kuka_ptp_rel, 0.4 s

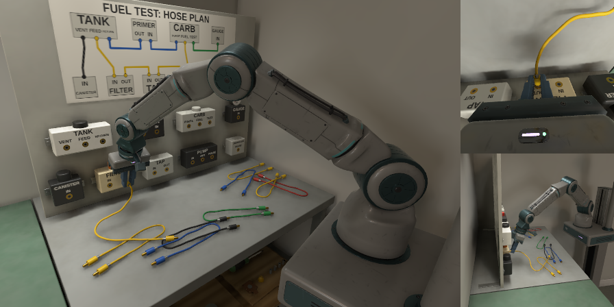R joints -29 55 -17 72 6 36 27, 738 198 83, 35 -6 -93, 18 98 1, 12. Torso joints 599. Camera 2 610 509, 57 -73 -37, -78 -63 4

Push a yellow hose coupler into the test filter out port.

PTP_REL {A1 0.92, A2 1.40, A3 0.24, A4 -3.07, A5 0.08, A6 1.58, A7 -0.34}
GRIP(0.0)
